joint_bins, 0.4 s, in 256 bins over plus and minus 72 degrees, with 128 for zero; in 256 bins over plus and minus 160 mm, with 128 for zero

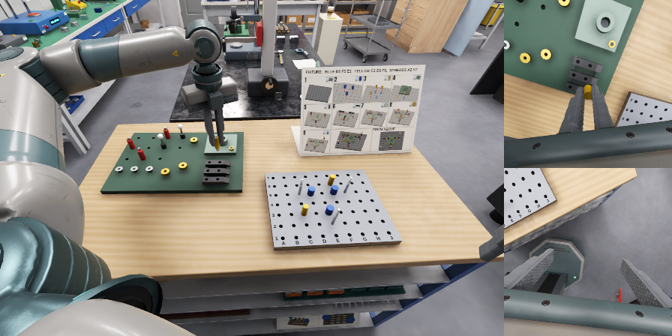R joints 103 55 -84 128 -73 99 -105, 453 -260 224, 0 0 -100, 0 -100 0, 128. L joints 96 67 -88 113 -85 96 -75, 524 402 157, 0 0 -100, 85 -52 0, 14. Torso joints 713. Base. Head 31 45. Camera 125 43 570, 61 36 -71, 51 -86 0

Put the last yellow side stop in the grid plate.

128 128 128 128 128 128 128 255 126 106 129 123 128 127 139 1 128 128 128 128 128 128
